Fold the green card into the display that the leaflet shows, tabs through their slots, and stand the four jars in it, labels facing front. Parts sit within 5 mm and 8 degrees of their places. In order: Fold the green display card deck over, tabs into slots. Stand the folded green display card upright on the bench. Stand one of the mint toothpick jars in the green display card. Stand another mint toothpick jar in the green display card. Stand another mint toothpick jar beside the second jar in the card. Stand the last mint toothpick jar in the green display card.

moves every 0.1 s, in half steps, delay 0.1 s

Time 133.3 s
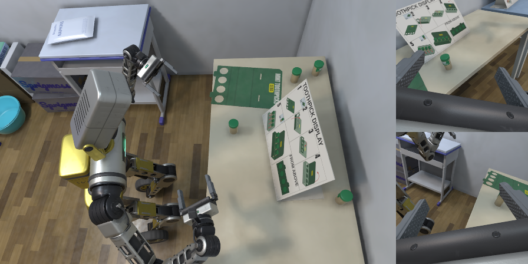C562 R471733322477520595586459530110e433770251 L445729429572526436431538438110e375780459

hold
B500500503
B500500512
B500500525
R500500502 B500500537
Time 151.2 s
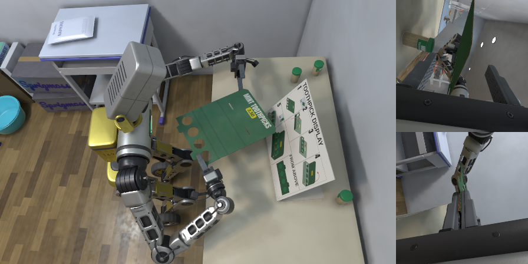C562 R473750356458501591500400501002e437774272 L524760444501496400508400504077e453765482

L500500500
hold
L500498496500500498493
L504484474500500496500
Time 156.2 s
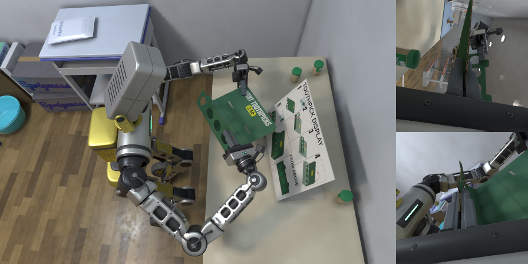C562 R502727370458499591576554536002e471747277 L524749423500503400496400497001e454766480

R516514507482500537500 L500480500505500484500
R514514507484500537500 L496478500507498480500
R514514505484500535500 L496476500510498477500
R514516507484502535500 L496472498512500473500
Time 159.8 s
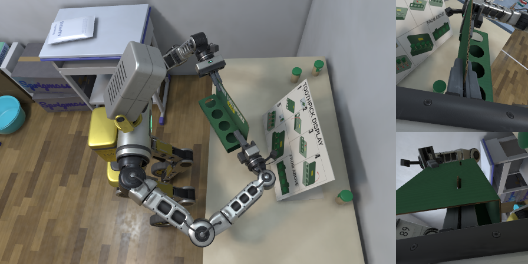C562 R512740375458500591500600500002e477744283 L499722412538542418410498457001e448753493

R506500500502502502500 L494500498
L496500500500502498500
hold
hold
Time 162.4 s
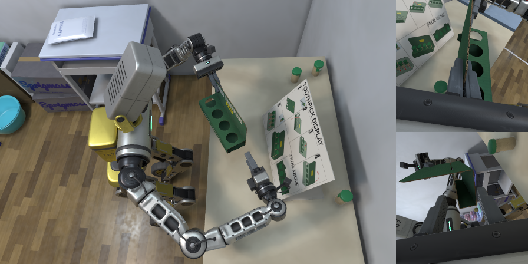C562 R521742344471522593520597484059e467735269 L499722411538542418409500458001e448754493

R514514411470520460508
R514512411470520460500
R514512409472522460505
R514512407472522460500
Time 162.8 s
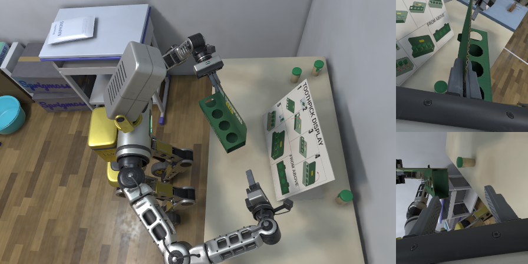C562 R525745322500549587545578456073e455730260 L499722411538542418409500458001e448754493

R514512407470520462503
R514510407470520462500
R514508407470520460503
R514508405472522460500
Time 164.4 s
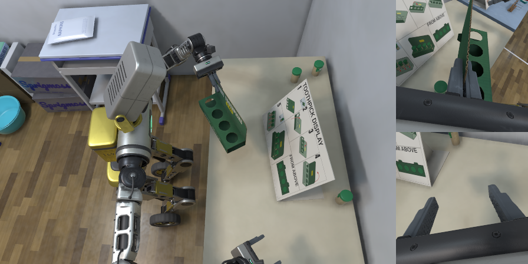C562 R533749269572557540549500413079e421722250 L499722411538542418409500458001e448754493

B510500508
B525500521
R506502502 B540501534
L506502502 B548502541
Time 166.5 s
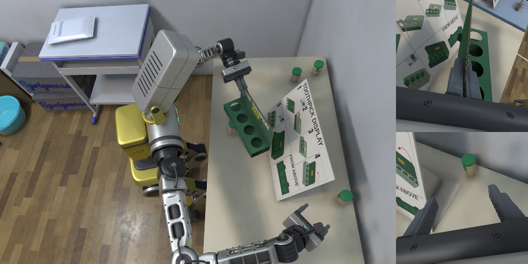C562 R574749294565557550562500421079e468722258 L526733404529543414405500468001e475760486

L530540402498528500500
L530540402498528500500
L530542404500528500500
L528546408500528500500
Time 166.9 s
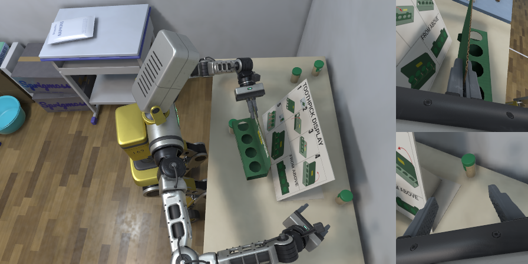C562 R574749294565557550562500421079e468722258 L534743380507542410400499491001e486761469

L525550415500526500500e531504416
L520562435500518500500
L513574459500512500500
L507574480
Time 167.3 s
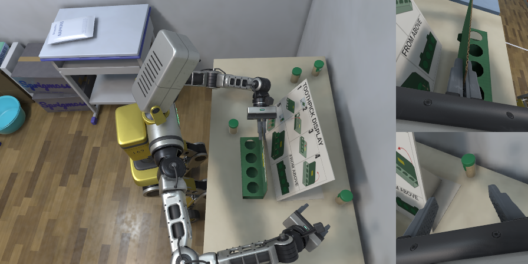C562 R574749294565557550562500421079e468722258 L538754366494543410400499506001e490763455

L502562494
L502546500
L502528502
L500514502
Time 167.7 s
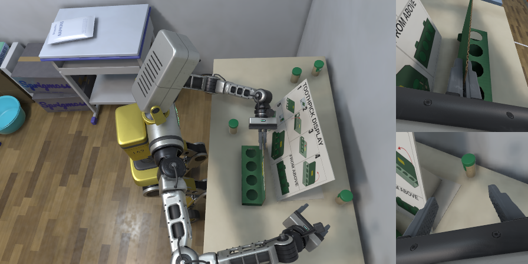C562 R574749294565557550562500421079e468722258 L539766365493542410400499507001e488767455

hold
hold
L500500500500500500500
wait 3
L500500500500500500524
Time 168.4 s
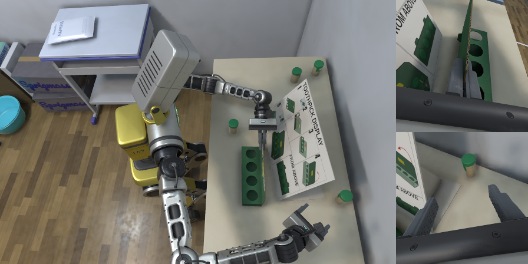C562 R574749294565557550562500421079e468722258 L539767365493542410400499507001e487768455

hold
hold
hold
L500498502500500500504
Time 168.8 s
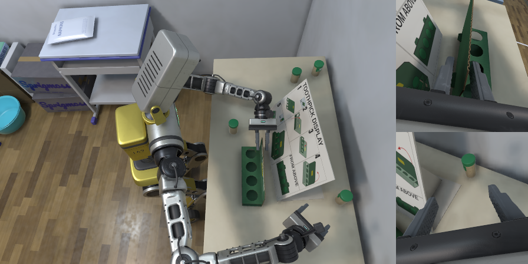C562 R574749294565557550562500421079e468722258 L539767365493542410400499507025e487768455

L502488524
L505472552500500500506
L505458572
L503454582500500500522
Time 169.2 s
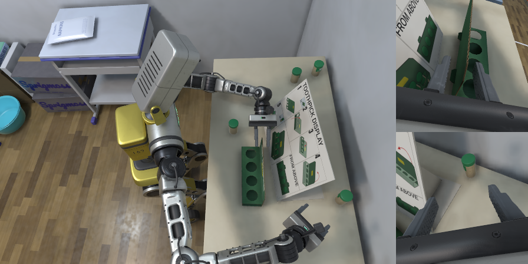C562 R574749294565557550562500421079e468722258 L539763372493543410400499507035e487766461

L481470585506492500500
L453492585514484499516
L433508582518480499500
L425516577520476501505
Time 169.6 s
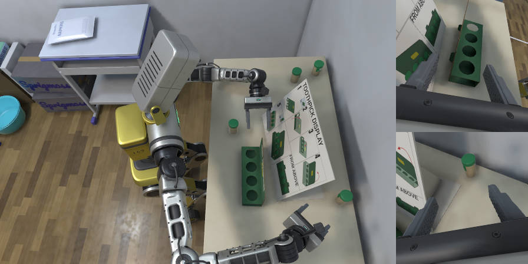C562 R574749294565557551562500421079e468722258 L531758393503550413400500497073e478765478

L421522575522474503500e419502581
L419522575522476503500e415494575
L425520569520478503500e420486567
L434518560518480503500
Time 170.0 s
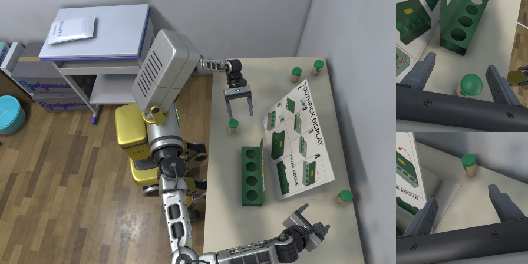C562 R574749294564557551562500421079e468722258 L514762409517563424402500478078e460764494

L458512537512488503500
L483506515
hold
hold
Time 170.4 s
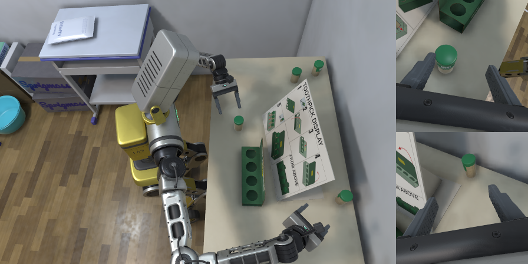C562 R574749294565557550562500421079e468722258 L508764414521567428404500473078e454762499

hold
L525500516500496500500
L550502527500494500497
L565516524500492500500
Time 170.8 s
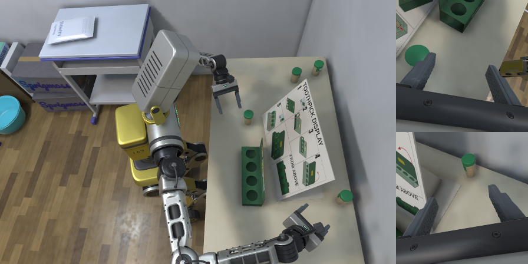C562 R574749294565557550562500421079e468722258 L512764416522567429404500471077e455762498

L566532508500492500493
L549544483
L528552462500498500491
L515548459
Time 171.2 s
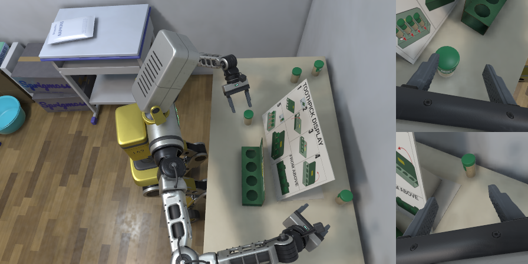C562 R574749294565557550562500421079e468722258 L524771415524567429405500468060e459766493

L508538468
L501538484504500504460
L496538496505500508460
L496538502505500512470
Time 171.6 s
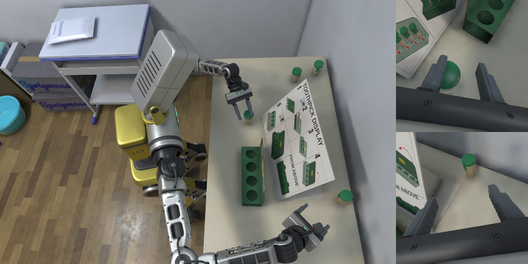C562 R574749294565557550562500421079e468722258 L526773409528564428406505467020e461767491

hold
hold
hold
hold
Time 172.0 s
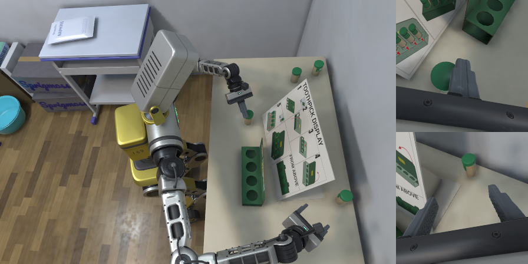C562 R574749294565557550562500421079e468722258 L526773409527564428406503467000e461768491

hold
L496520504
L496500504
L498482504
L499466508502500504540
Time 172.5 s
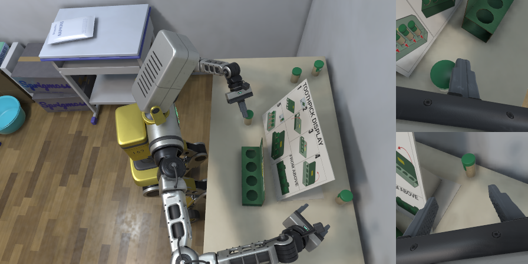C562 R575749294565557550562500421079e468722258 L526772410524567430405500467000e463766491

L499468518
L500482526500500500540
L502488536500500500540
L503488544500500500538
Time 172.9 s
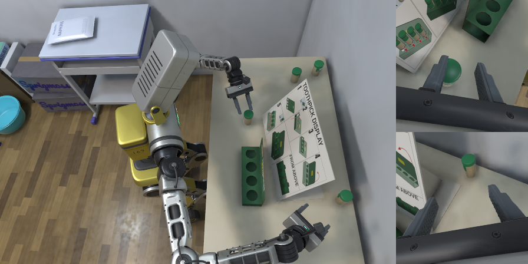C562 R574749294565557550562500421079e468722258 L526766415524567429405500467071e462763494

L503486550
L503486550
L502492532
hold
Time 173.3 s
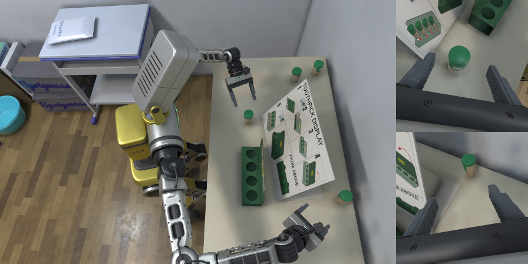C562 R574749294565557550562500421079e468722258 L526764425524567429405500467080e459760497

hold
hold
L505520484502498500495
L512538467502498500488
L515550457500498500500
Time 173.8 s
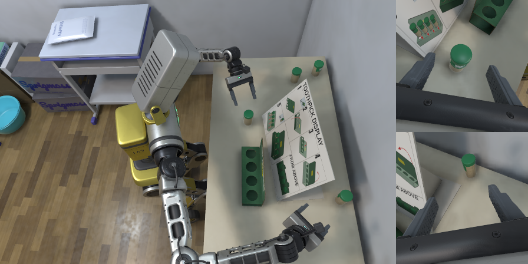C562 R574749294565557550562500421079e468722258 L528768421525567430406500467068e460762496

L515550457498498500492
L512544463500498500500
L510534471
L505518484
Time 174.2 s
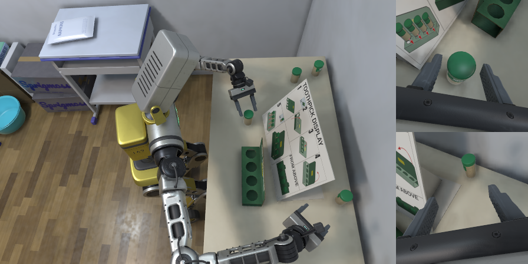C562 R574749294565557550562500421079e468722258 L530776414525567430406500466060e462767491

L502506494
hold
L500500500500500500460
L500500502500500500460
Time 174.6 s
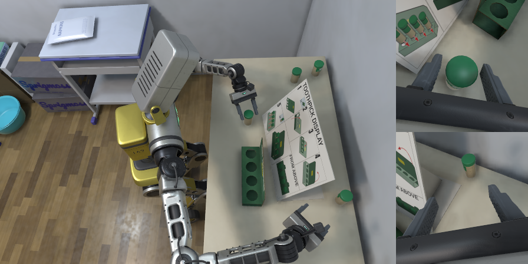C562 R574749294565557550562500421079e468722258 L531778412525567430406500466060e462767490

L500500502500500500460
L500500500500500500490
L500500500500500500490
L500500500500500500490
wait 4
L502470500500490500500
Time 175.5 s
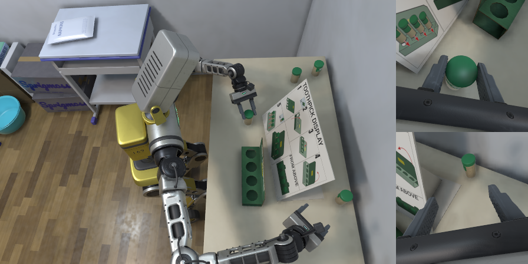C562 R574749294565557550562500421079e468722258 L531778413525567430406500466044e462767490

L502440500500480500500
L504416498500472500500
L504408492500466500500e534474494
L504412470500460500500
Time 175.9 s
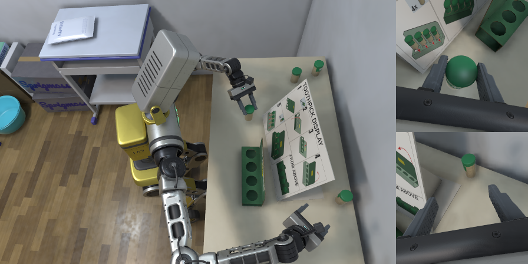C562 R574749294565557550562500421079e468722258 L532762412539567437415500448044e467762491

L499426448500458500500
L497454426500460500500
L494482411500462500500
L492496405498464500500
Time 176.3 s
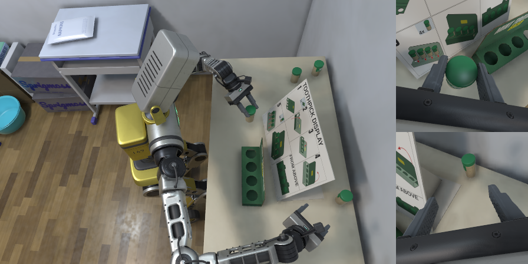C562 R574749294565557550562500421079e468722258 L531751397555567451434500425044e482758478

L492498405498466500500
L492502407500466500500e559476396
L492508409500466500500e556450407
L497526424500464500500e543446421
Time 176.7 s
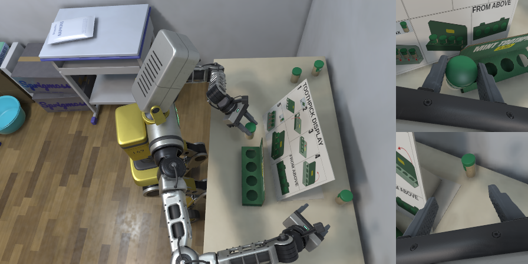C562 R574749294565557550562500421079e468722258 L529752377566567467455500411044e496752457

L506546442500464500500e528458434
L510556467500468500500e517468457
L511554487498476500500e509476479
L508534497498486500500e504488492
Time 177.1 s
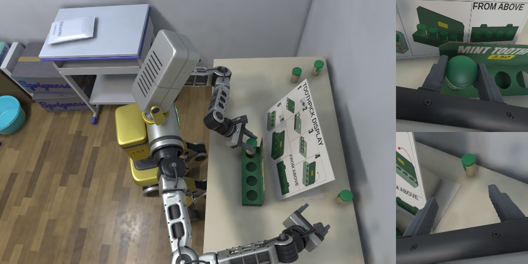C562 R574749294565557550562500421079e468722258 L532764369573567484478500402044e500745447

Le502494498
hold
hold
L498508502500500502500e500500502
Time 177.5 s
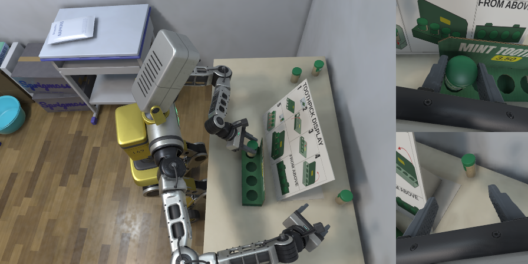C562 R574749294565557550562500421079e468722258 L532764369573567485479500402044e500744447

L496518502e502494506
L498526500e503486508
L498532500e503482508
L500538500e503482508
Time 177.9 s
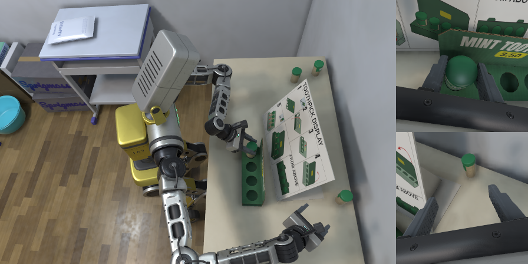C562 R574749294565557550562500421079e468722258 L531770369572567485479500402044e501741448

L500542502
L500536502500500502500
L500526500
L500512500
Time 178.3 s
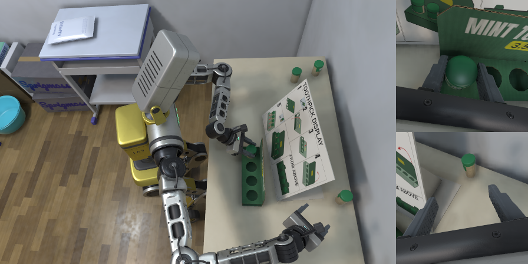C562 R574749294565557550562500421079e468722258 L531777369572568485479500402044e501742449

hold
hold
R525514514 L500500500500500500510
R554528527502498498500 L498496500500500500507
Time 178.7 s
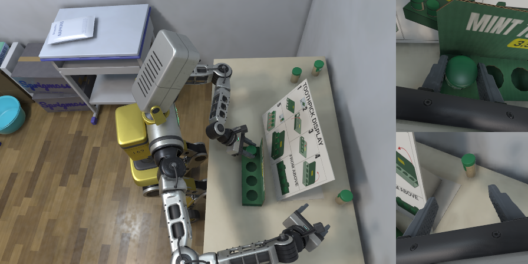C562 R576750295565557550562500421079e469723258 L531777369572568485479500402044e501743449

R574540537502496498500 L488476503e504480498
R580544539500496498500 L475452508500502500511e510450505
R584544541502496498500 L475440522500506498500e507444522
R584542541502496498500 L483440541500510498513e497458548
